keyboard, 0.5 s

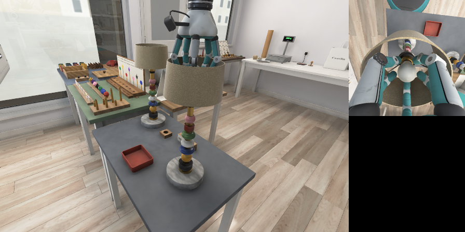R 61 110 477, 0 100 0, 19 0 98, 51, tips 0 -34 147, 32 -10 147, 20 27 147, -20 27 146, -32 -10 147. Base. Camera 528, 2 48 88, 100 -4 0

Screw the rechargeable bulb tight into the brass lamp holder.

> q57
